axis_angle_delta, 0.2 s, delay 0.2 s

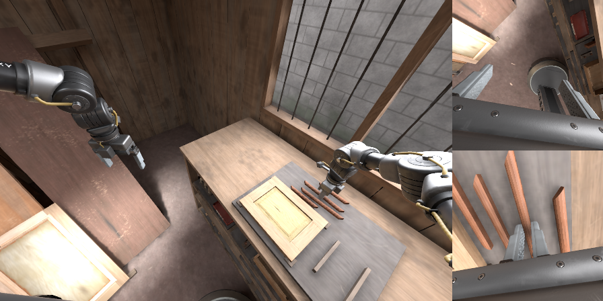R 596 -419 35, 0 0 -100, 65 -76 0, 13. L 495 393 300, 0 0 -100, 0 -100 0, 110. Base. Camera 132 7 759, 71 6 -70, 8 -100 0

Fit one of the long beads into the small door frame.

right position: -0.1 0.1 2.3; rotation: 0.44 0.05 -0.90 0.6; gripper: 0.0
left position: 0.0 0.0 0.0
base: 0.0 0.0 0.0
